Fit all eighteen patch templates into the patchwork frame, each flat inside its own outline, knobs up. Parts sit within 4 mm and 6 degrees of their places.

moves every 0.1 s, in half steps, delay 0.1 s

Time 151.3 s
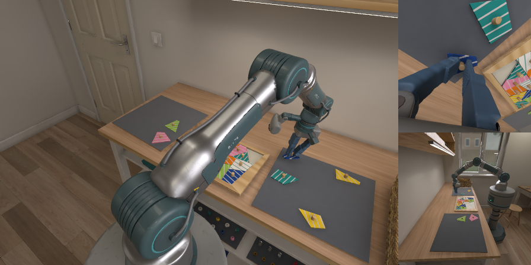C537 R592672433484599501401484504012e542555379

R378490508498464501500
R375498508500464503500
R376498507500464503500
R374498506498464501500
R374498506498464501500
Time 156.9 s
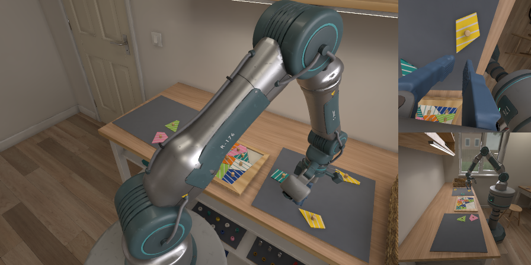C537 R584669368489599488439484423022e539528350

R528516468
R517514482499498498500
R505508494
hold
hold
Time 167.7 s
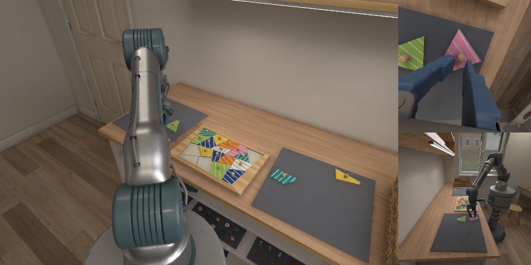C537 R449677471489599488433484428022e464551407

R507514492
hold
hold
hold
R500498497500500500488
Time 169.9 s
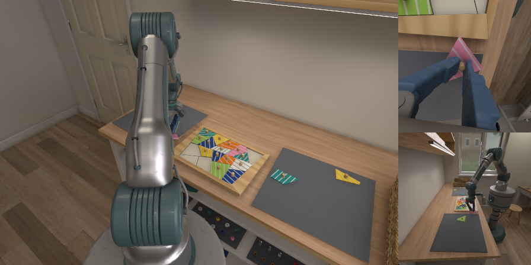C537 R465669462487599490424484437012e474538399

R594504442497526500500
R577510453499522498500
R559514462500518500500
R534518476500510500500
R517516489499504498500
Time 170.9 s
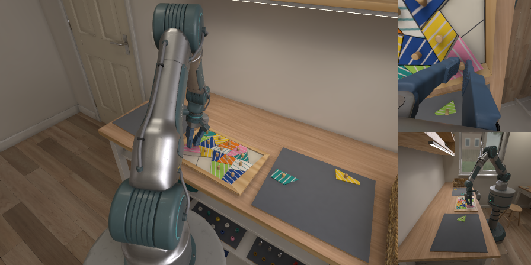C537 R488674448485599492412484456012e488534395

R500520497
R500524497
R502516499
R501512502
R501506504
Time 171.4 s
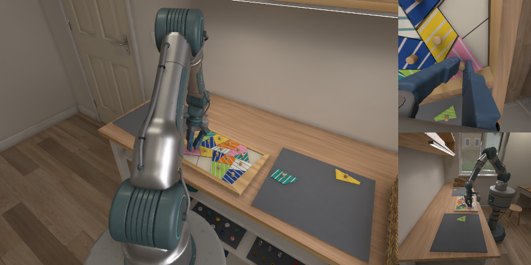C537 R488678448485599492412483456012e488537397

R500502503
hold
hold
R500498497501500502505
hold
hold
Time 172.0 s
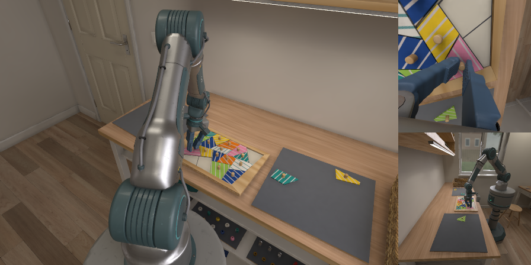C537 R488679449485599492412483456017e488538398

hold
R500494497
R498486497
R496470498
R494452505500502500500
R485446527500504500505
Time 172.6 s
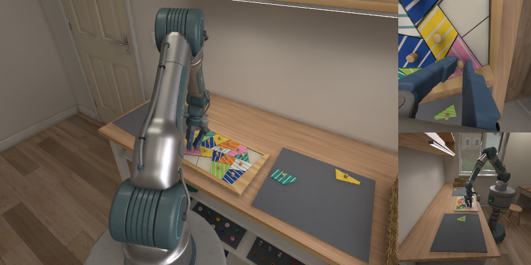C537 R488677449485599493412483456017e488536396

R471454560500508500500
R456472590500512500500
R445488608500514500500
R441494616500514500500
R442496618500516500500
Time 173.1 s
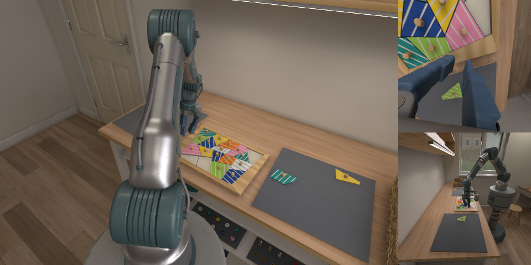C537 R478668469485599493408484465022e481543402

R444498614503516500500
R449500605503516500500
R456502590503514500500
R465508572503514500500
R477514548504512502500
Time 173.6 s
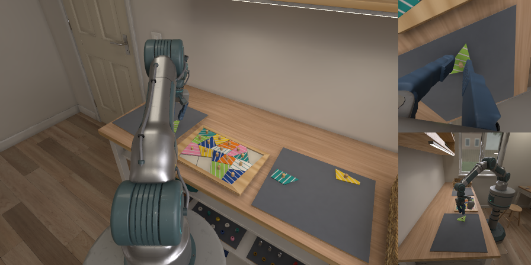C537 R464669496485599495404484477022e474564413

R488516527504510502500
R496510511
hold
hold
R500498497
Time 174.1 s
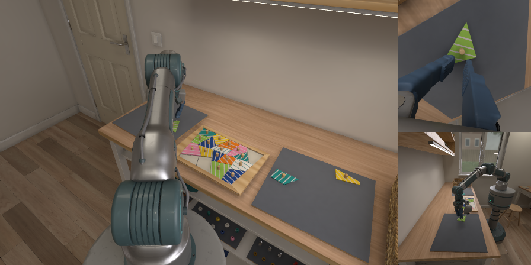C537 R462672502484599497403484483022e473569415

R500498497500500500500
hold
hold
R503510485
R504522476
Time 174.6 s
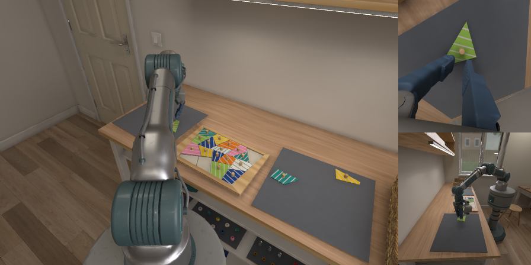C537 R462672502484599497403484483022e473569415

R505532471
R504532476
R504524482
R503514490
hold
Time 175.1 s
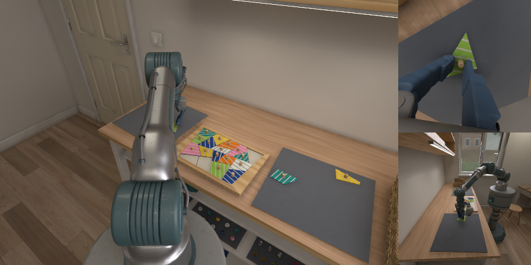C537 R463680496484599497403484483022e474568415

hold
R500498497500500500488
hold
hold
hold
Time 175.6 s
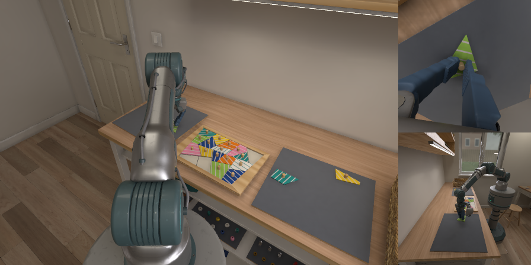C537 R463680496484599497403484483012e474568415

hold
R500498497500500500497
hold
hold
R500488497
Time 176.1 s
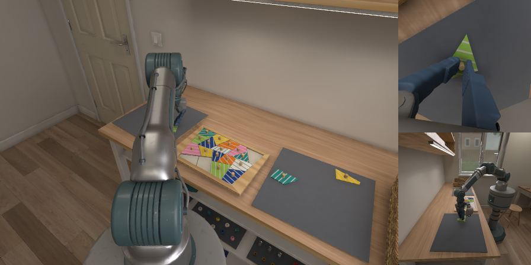C537 R463680496484599497403484483012e474569415

R502478496502502499500
R510460490502508499500
R524448482500520500500
R546448472500538500500
R563460461500554500500
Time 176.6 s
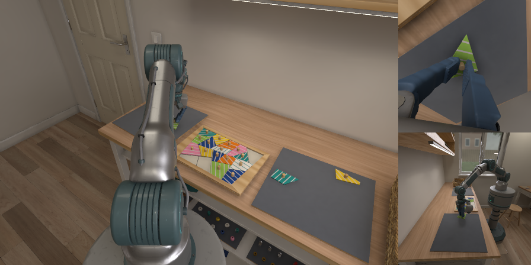C537 R467672494484599499401484497012e476558411

R574478455500566500500
R577490453500570500500
R579496452500570500500
R580496453500570500500
R582496452500572500500
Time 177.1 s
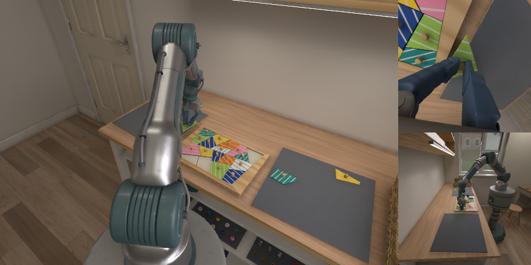C537 R487669482487599509417484554012e486544403

R581498451502572499500
R579498452502572499500
R579498452500570500500
R582498452500570500500
R581498451499570498500
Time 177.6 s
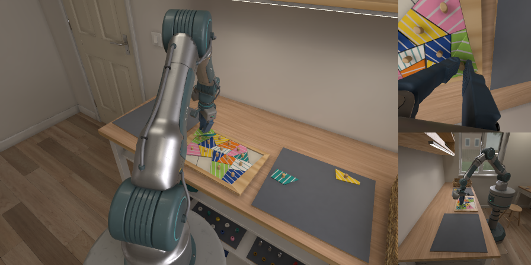C537 R505669472494599515460483590012e493538397

R579496452499572498500
R579496452500572500500
R581498451502572499500
R579498449500570497500
R578498450499570498500
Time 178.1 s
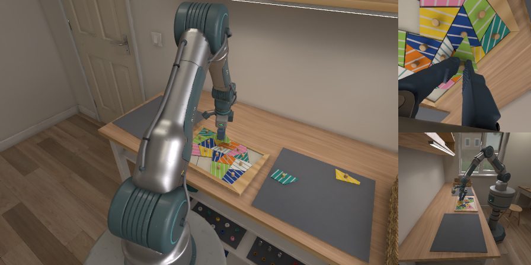C537 R528669459505599516528483594012e502533389

R579496449500572500500
R581498451500572500500
R579498449502572499500
R578500450499570498500
R575502450499570498500
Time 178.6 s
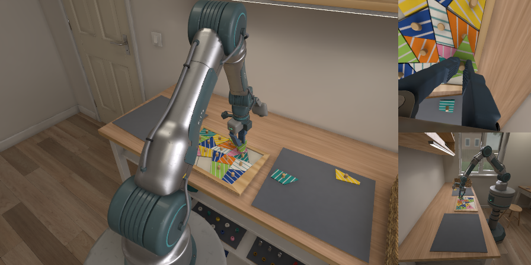C537 R546669447513598512575483563012e509532386

R567508456499560498500
R555516463502548499500
R534518479502528499500
R515516491499514498500
R503508498
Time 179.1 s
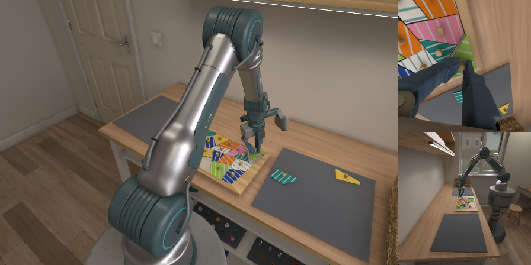C537 R560673439516599506595483527012e517534384

R499502498
hold
hold
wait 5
R496496498
hold
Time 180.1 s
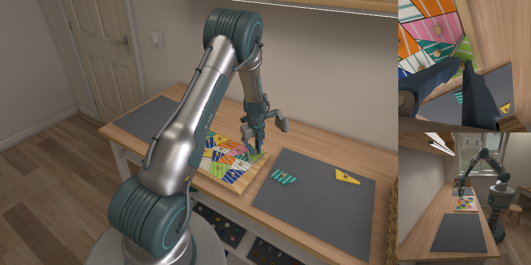C537 R561674439517598505595482526012e517536385

hold
hold
R497510500
R497522500
R497524500
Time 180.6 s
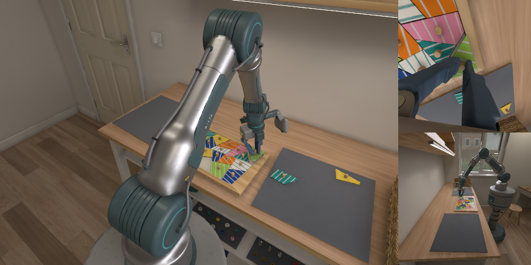C537 R560675439517598505595482526012e517536385

R499518498
R499510498
R499506498
hold
hold
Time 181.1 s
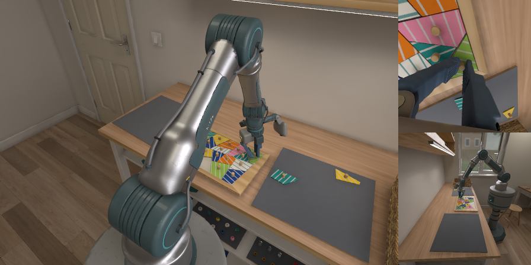C537 R560679439517598505595482527012e518539387

hold
R499500498502500499505
hold
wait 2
R499494498
R500486497
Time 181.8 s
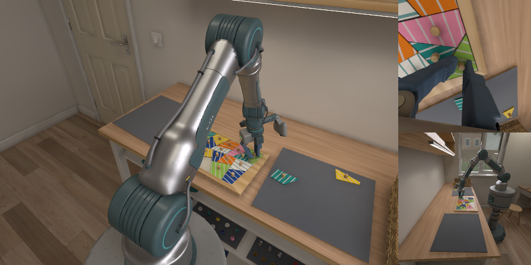C537 R560679439517598505595482526017e518539387

R503468498
R509450495500502500500
R530444487500506500505
R561454471500512500500
R587470458501518502500
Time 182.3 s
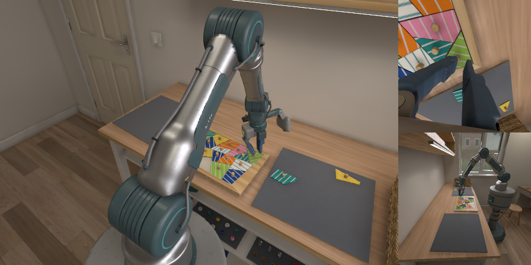C537 R563671438517598505595482525018e518534383

R600486453500522503500
R603494451498524501500
R603498451499524498500
R603496451500526497500
R605498449500526500500
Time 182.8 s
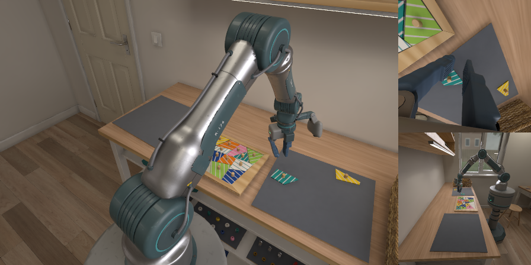C537 R591668426517599501599483505022e533538375

R605496449500524500500
R603498451499524498500
R602496452499524498500
R603496451499524498500
R603496451499524498500
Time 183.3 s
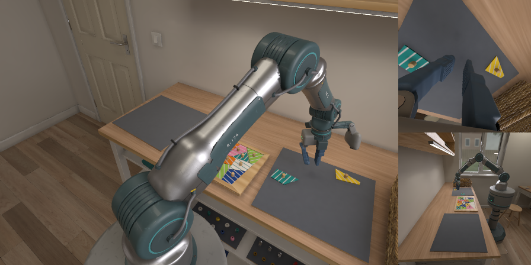C537 R616668415516599498598484485022e544546370

R597498453499524498500
R587504458502524499500
R570510466502524499500
R549514475499520498500
R527514486499512498500
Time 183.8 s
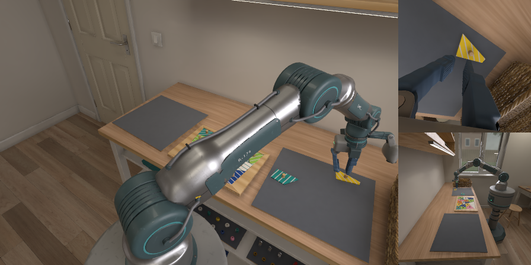C537 R640669404514599495592485464022e556561365

R511508494500506497500
R500502497
hold
hold
hold
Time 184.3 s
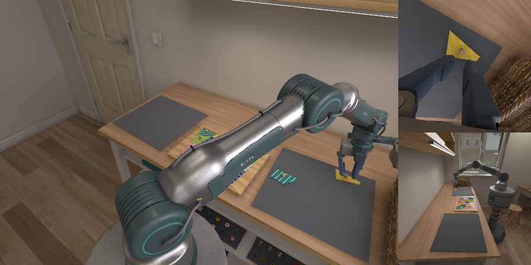C537 R644672402515599494590484459022e559566364

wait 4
R500508507500502500500
R505520516
R507534522
R507534520
R503524513
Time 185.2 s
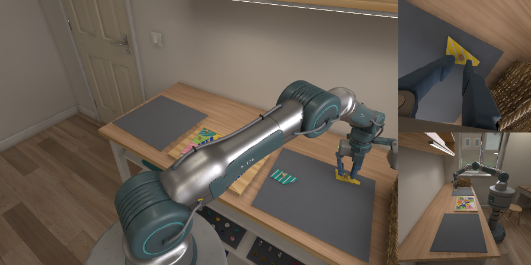C537 R645676405514599493589484458022e560572366

R499512506
R497502500
hold
hold
R497496500500500500488
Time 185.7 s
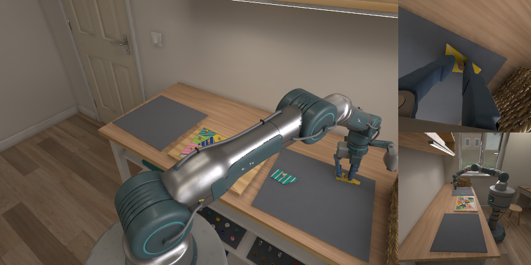C537 R646680407514599493589484458022e561576368

hold
hold
hold
hold
hold
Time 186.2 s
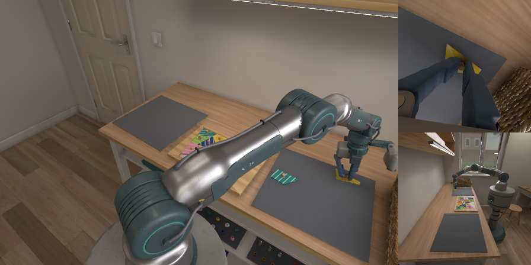C537 R646680407514599493589484458012e561577368

R496488498500500500497
R496478498500498500500
R486460501500492500500
R470450503500480500500
R440448511500462500500
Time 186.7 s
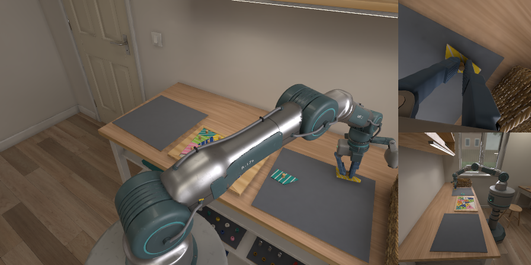C537 R644675407514599494591484461012e560573367

R411460516500444500500
R389478523500434500500
R377490524500430500500
R374498524500428500500
R374496524500428500500
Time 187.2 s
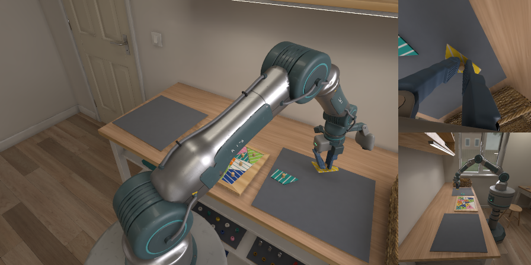C537 R617669413516599503597483519012e545545368

R374498524500428503500
R374498526500428503500
R374498526500428503500
R373496525501428502500
R373498525501428502500
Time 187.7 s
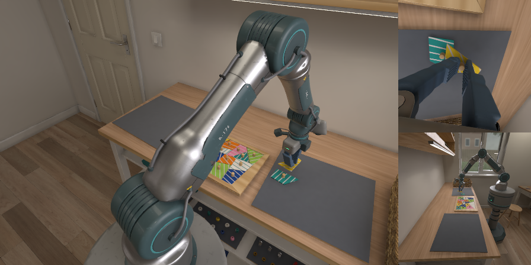C537 R585669419511599512566484574012e531532369

R373498525501426502500
R373498525500426503500
R373498525500428503500
R373498525500428503500
R373498525501428502500
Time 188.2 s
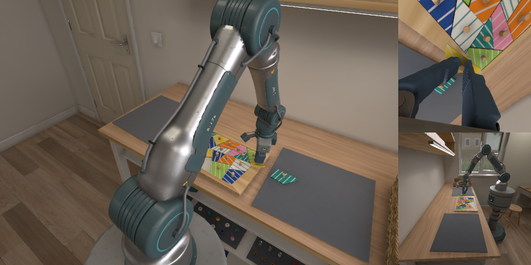C537 R556669424503599516514484598012e521526372

R373498525501428502500
R371498523500428503500
R371498523500426503500
R373496525501426502500
R373498525501428502500
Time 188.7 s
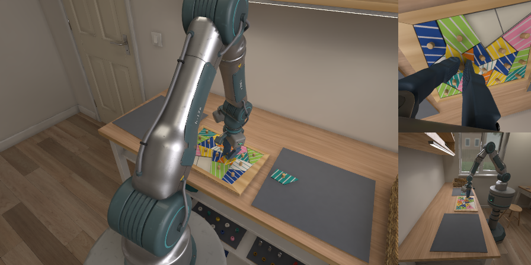C537 R520669430492599513446485583012e504523378

R373498525500428503500
R379500523500428503500
R389502520500428503500
R408510515500438503500
R430516514500452503500
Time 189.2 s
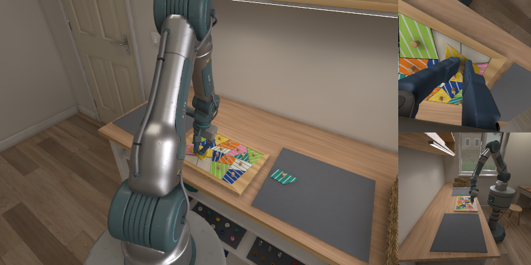C537 R492670435486599506408485536012e490524384

R459518509500472503500
R481516505500486503500
R496510501
R499502498501500502500
hold
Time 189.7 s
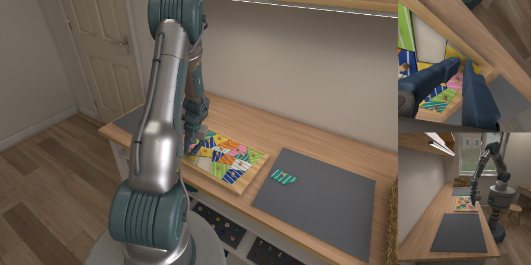C537 R486674437484599503404484523012e487527388

hold
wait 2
R503498498
hold
R503498498
hold
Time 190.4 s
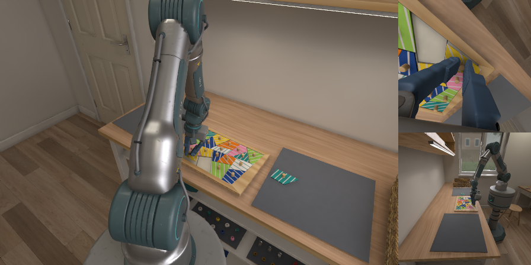C537 R486674437484599503404484523012e488527387

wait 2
R500510497
R502522496
R502526496
R502518499
R496510498
